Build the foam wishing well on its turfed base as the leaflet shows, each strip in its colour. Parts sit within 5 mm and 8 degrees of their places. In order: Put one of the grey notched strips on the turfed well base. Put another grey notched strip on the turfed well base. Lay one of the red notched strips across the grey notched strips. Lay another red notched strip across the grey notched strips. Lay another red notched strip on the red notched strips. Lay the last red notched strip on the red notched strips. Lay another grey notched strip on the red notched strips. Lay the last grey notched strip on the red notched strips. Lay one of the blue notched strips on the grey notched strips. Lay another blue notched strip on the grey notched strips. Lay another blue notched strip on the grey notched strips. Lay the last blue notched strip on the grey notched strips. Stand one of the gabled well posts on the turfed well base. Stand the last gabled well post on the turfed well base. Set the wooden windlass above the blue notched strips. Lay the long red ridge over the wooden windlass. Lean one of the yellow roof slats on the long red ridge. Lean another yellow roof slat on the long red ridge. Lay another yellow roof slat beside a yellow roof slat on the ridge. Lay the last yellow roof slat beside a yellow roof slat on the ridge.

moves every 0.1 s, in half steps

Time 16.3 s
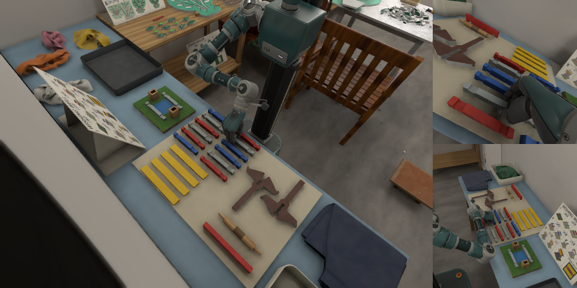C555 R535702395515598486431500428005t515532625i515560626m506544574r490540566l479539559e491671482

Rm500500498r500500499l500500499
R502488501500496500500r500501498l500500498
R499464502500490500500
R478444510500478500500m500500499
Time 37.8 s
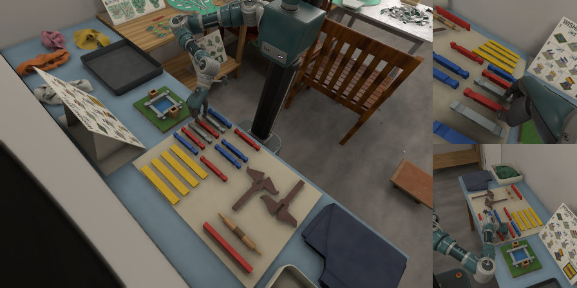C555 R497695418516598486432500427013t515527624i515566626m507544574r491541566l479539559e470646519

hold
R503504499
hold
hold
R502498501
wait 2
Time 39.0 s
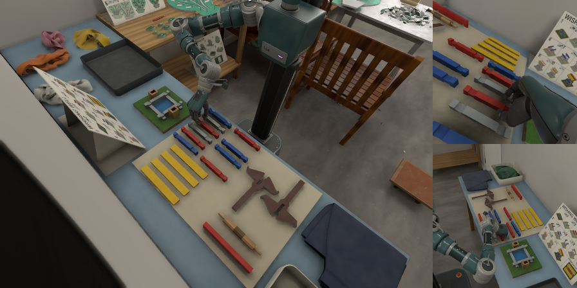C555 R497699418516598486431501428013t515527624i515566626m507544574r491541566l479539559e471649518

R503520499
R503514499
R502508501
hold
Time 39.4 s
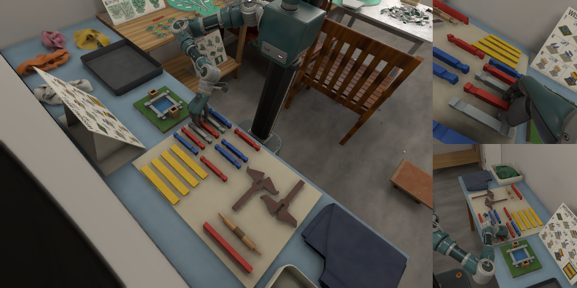C555 R497703418515598486431501428013t515527624i515566626m507544574r491541566l479539559e472651518

hold
hold
Rt500505500i500493499
hold
Rt500505500i501494500
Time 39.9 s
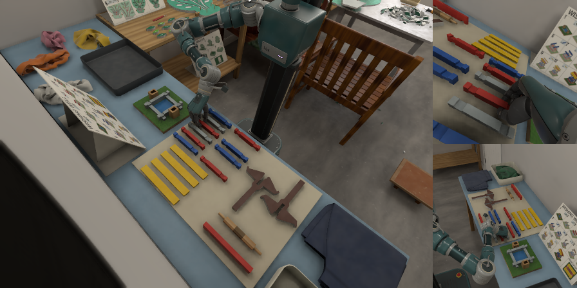C555 R497703418515598486431500428007t515531624i515561625m507544574r491541566l479539559e472651518

Rt500504500i501496500
Rt500501499i500499499
Rt500501499i500499499m500500499r500500499l500500499
R502486501m500500498r500500498
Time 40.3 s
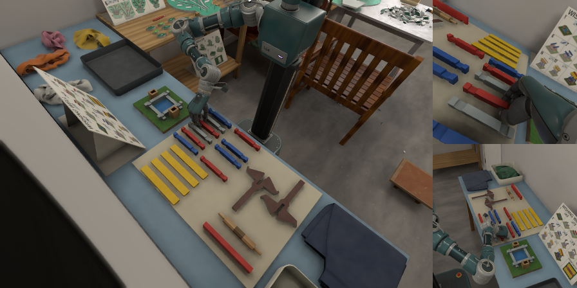C555 R497702418515598486431501428006t515531624i516560625m507544573r491541565l479539559e472651518

R499464502t500502500i500498500l500500498e492478503
R481442509e488462516
R451432519e487450538
R420434531500502500500t500503499e491448562
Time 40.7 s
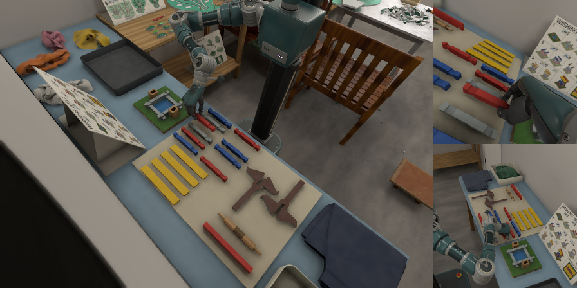C555 R490690421515598486431500428006t515531624i516560626m507544572r491541564l479539557e470644522

R400446540e498448572
R389460544m500500499
R384470546498502499500t500502500
R382478545
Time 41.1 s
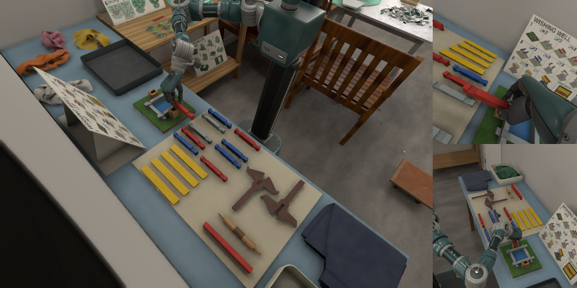C555 R465683430516598485430501429006t515532624i516560626m507544571r491541564l479539557e470635537

R382488547
R384496546499502502500
R389506544
R413518535500502500500
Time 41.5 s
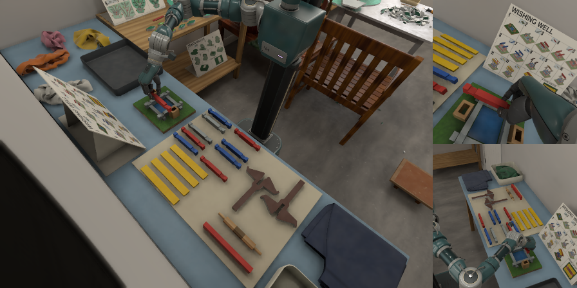C555 R441683439516598485429500430006t515532625i516560626m507544571r491541564l479539557e472632544

R449528520
R479526508
R497514503499500502500
hold
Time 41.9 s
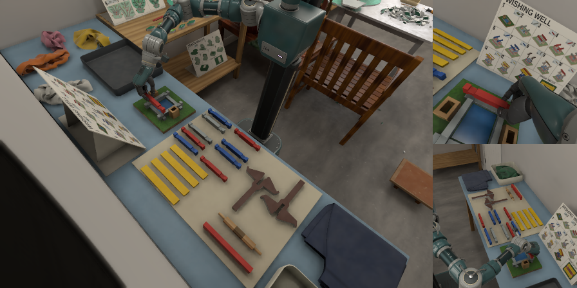C555 R436687441516597484429500430006t515532625i516560626m507544571r491541564l479539557e473633544

hold
hold
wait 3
R502504496501502498500
R499510493
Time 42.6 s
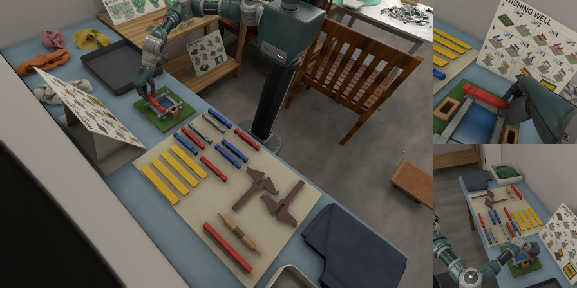C555 R436688441516597484428501430006t515532625i516560626m507544571r491541564l479539557e473633544

R500524496503502499500e496502489
R501534498
R502528501500500500500
R504520502
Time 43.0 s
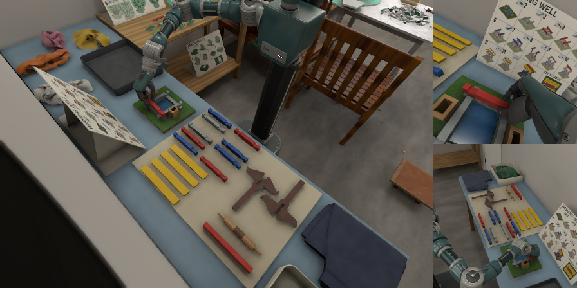C555 R436694441517597485428502430006t515532625i516560626m507544571r491541564l479539557e472634543

R503512499
R503512499
R503510499
R504508502
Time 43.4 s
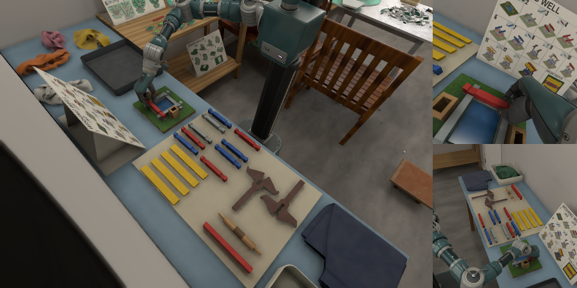C555 R436696440517597485428502430006t515532625i516560626m507544571r491541564l479539557e472635542

R504504500
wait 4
Rt500501500i500499500
Rt500501500i500501500
Rt500499500
Rt500498500i500502500
Rt500497500i500502500
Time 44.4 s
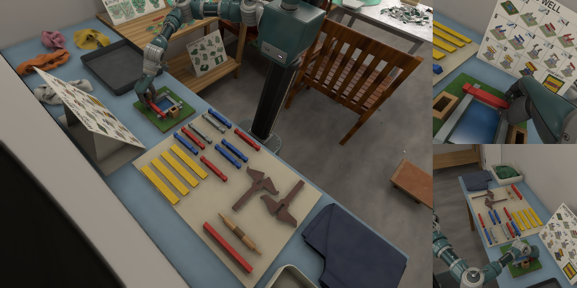C555 R436697440517597485428502430007t515530625i516561626m507544571r491541564l479539557e472636542

Rt500497500i499503500
Ri499504500m500500501r500500501l500500501
R502498501m500500502r500500502l500500502
hold
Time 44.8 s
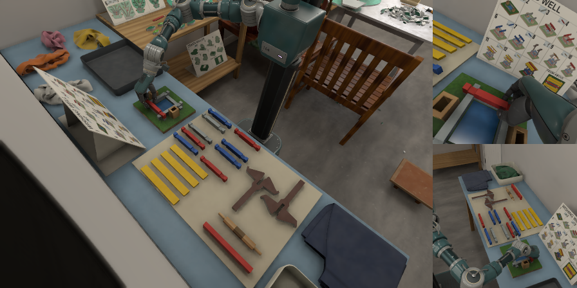C555 R436697440517597485428502430012t515528625i515565626m507544573r491540565l478539559e472636542

Rm500500502
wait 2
R508486497
R516462490
R538448469
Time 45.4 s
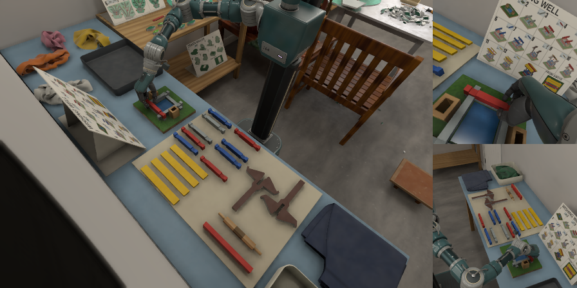C555 R437694440517597485428502431013t515528625i515566626m507544574r491541566l478539559e472635542

R573456443
R598470422501498503500
R607482415e486514436
R608492413e486514425
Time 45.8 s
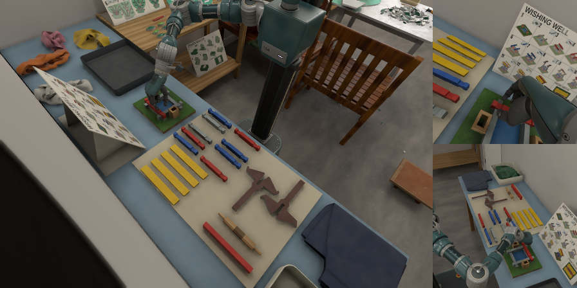C555 R454687425516598485428501430013t515528625i515566626m507544574r491541566l478539559e470636533

R608500413e490520412
R606512414e496528408
R600524421499500502500e505536408
R579538439e509536427
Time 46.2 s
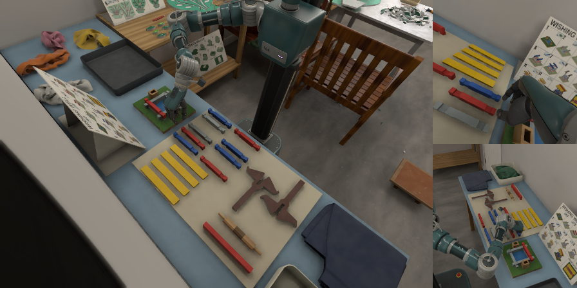C555 R476689407515598485428500430013t515528625i515566626m507544574r491541566l478539559e469642513

R547546465e510530459
R519538487
hold
hold
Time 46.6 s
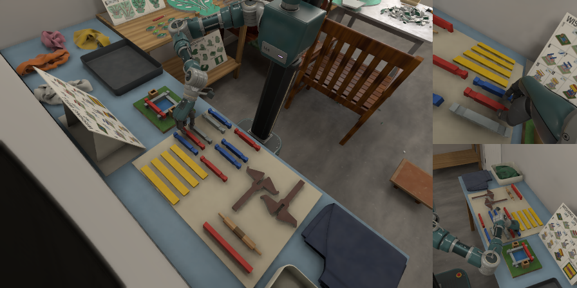C555 R482697402515598485428500430013t515528625i515566626m507544574r491541566l478539559e471646508

R503498499
hold
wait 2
R502506501
R502516501502500501500
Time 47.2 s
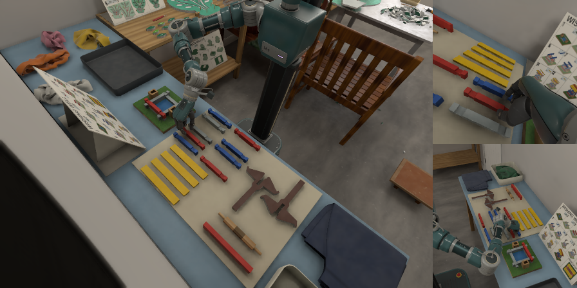C555 R482697402515598485428500430013t515528625i515566626m507544574r491541566l478539559e471647508

R504522502
R504524500
R503520499
R503514499
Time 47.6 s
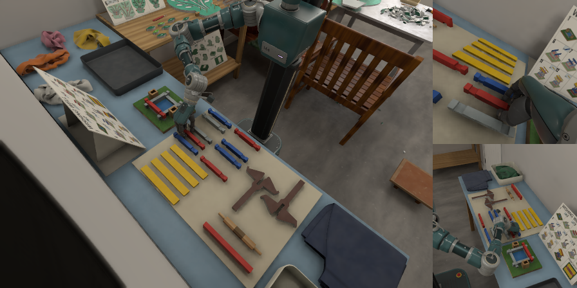C555 R482702402515598486428501430013t515528625i515566626m507544574r491541566l478539559e471649507

R503506499
hold
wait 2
Rt500506500i501494500
hold
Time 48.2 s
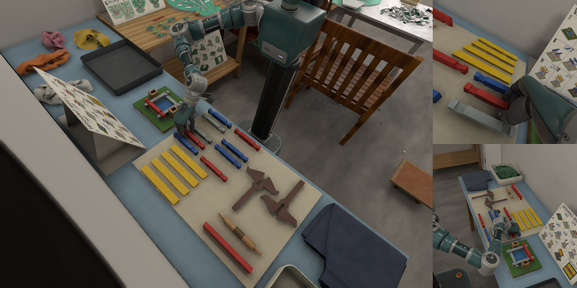C555 R482703402515598486428500430008t515531625i515563626m507544574r491541566l478539559e472649507

Rt500506500i501493500
Rt500506500i500493500
R502500501t500503499i500496499m500499499
Rr499500499l501500499
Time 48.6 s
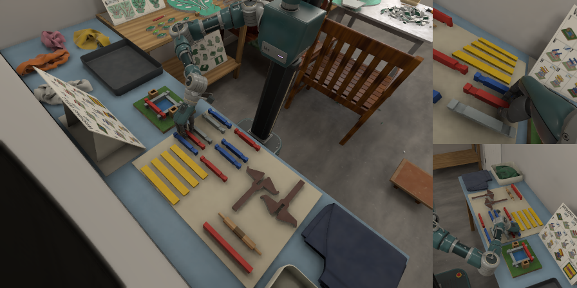C555 R482703402515598486428500430005t515532625i515560626m507544574r491541566l478539559e472649507

R501488503m500500498r499500498
R501466503
R493442519
R480430548
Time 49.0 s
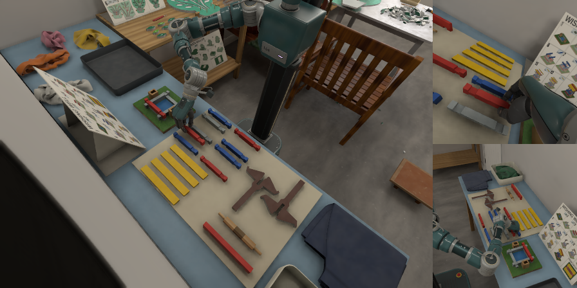C555 R481695405515598486428500430005t515532625i515560626m507544572r490540564l479539558e471647509

R465432576e486452584
R454444595498500499500e493450605
R447460605e505454617
R445472609
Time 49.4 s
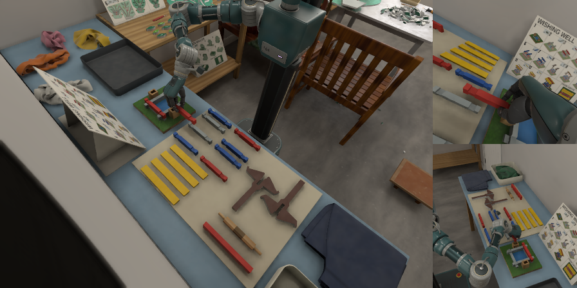C555 R470684426515598484428500430005t515532625i515560626m507544572r490540564l479539558e469637530

R447480610
R446488612
R447498610
R450506604
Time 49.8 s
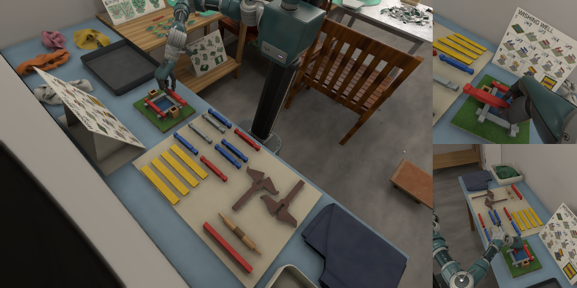C555 R458682449515598485428500430005t515532625i515560626m507544572r490540564l479539558e476629554

R460518581
R476528548498500499500
R491530520
hold
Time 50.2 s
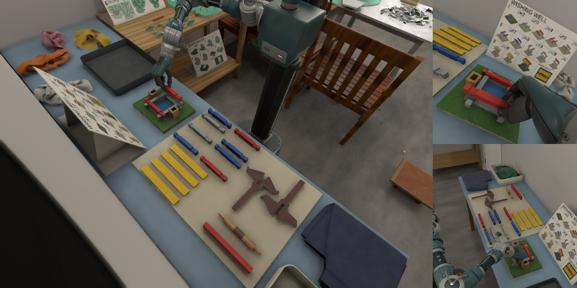C555 R453687458516597484428500430005t515532625i515560626m507544572r490540564l479539558e482626563

hold
hold
R504498502
hold
hold
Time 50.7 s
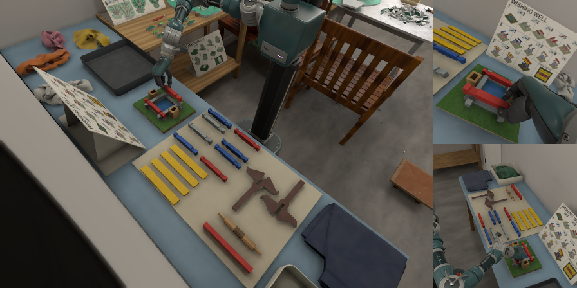C555 R453687459516597484428500430005t515532625i515560626m507544572r490540564l479539558e482626563

hold
R502504496503502499500
R502510496
R502522496
R503534499
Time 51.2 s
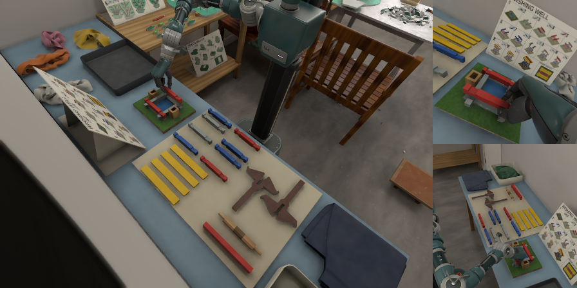C555 R453690458516598485428501431005t515532625i515560626m507544572r490540564l479539558e481627562

R504530500
R504520502
R502512501
R503512499
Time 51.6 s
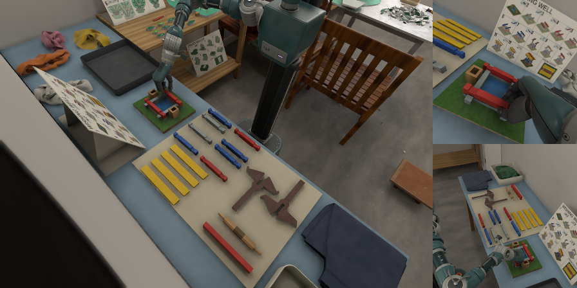C555 R453695458516598485428501431005t515532625i515560626m507544572r490540564l479539558e481628561

R503510499
R503508499
hold
hold
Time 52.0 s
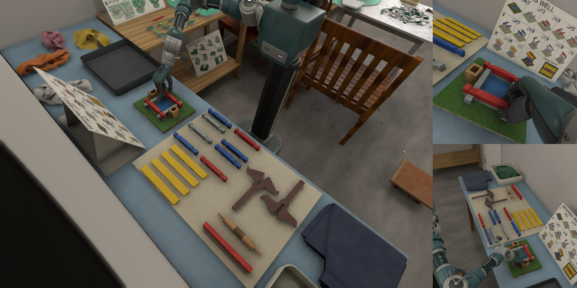C555 R453697458516598485428501431006t514531625i515560626m507544572r490540564l479539558e481629561

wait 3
Rt500501500i500499500
Rt500501500i500499500
Rt500499500i500501500
Rt500498500i500502500
Rt500497500i500503500
Rt500497500i499503500
Rt500497500i499505500m500500501r500500501l500500501
Ri500504499
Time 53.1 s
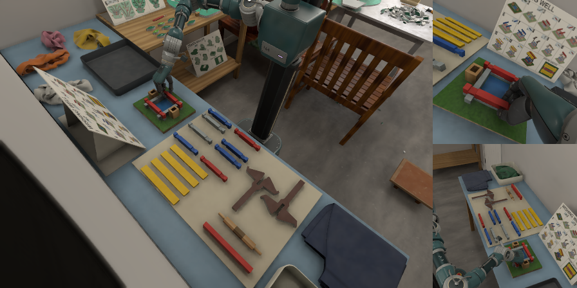C555 R453697458516598485428501431011t514528625i515564626m507544572r490540564l479539558e481629561

Ri500502499m500500502r500500501
Rt501500500r500500501
hold
hold
R507484499
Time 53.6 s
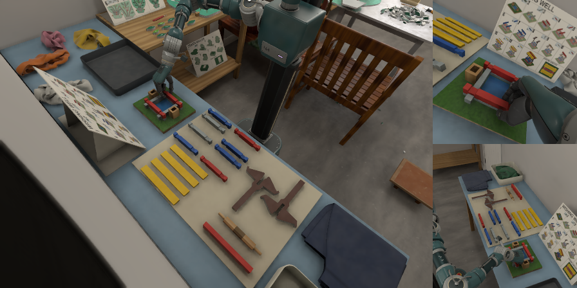C555 R453697458516598485428501431013t515527625i515566625m507544574r490540566l479539559e481629561

R516460494
R541446477
R579454453
R607466435e474516455
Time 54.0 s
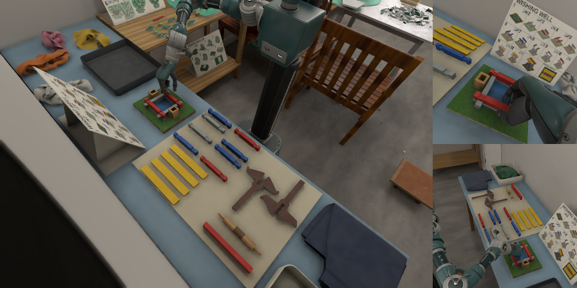C555 R462688453516598485428501431013t515527625i515566625m507544574r490540566l479539559e480628559

R619478427e467524434
R619486427e464530415
R621492428
R621496428502498501500
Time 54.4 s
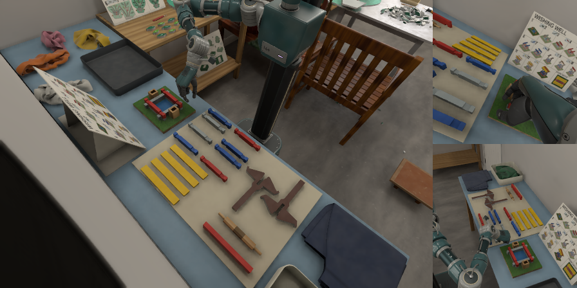C555 R486685438516598485428501431013t515527625i515566625m507544574r490540566l479539559e472635542

R622500426
R622502426
R621506428e505546350
R621510428e522542347
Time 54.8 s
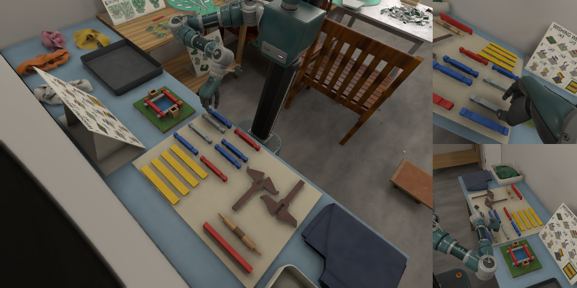C555 R512685422515598485428501430013t515527625i515566625m507544574r490540566l479539559e470646511

R619514427e539542348
R617520428e551540361
R612530433e562538376
R590536449
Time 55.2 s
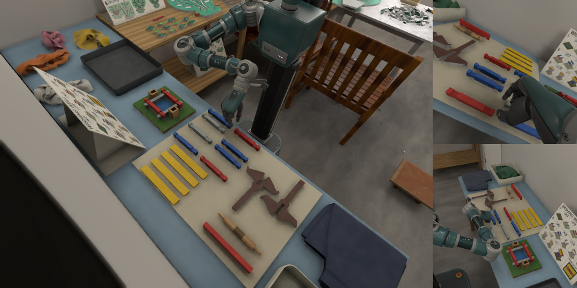C555 R536690407515598486428501430013t515527625i515566625m507544574r490540566l479539559e481655481

R554542470499500502500
R524536487
hold
hold
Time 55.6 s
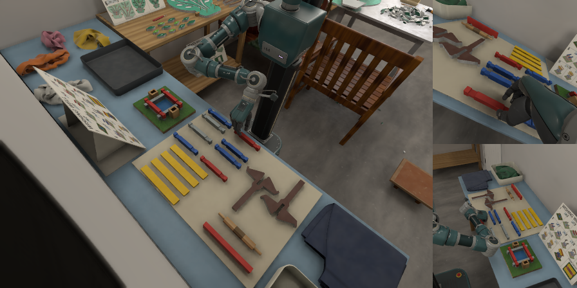C555 R543697403514598485428500430013t515527625i515566625m507544574r490540566l479539559e487659475

R502500501
hold
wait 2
R503506499
R502514496
